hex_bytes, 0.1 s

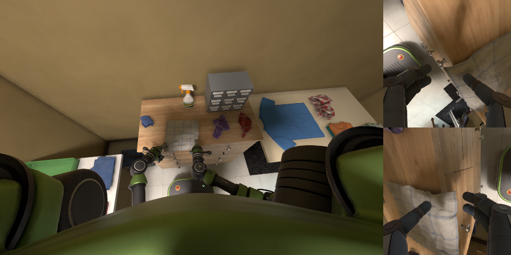R 30 834 271, -2 87 49, 4 49 -87, 54, tips 0 -36 145, 12 35 146, -12 35 146. L -186 830 245, 20 91 36, 44 -42 79, 54, tips 0 36 146, 12 -35 147, -12 -35 147. Base. Camera 1015, 0 89 46, 100 0 0

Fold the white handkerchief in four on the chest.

7FE7FB801809802808928800800800800800800800800800800800800800800800928800800800800800800800800800800800800
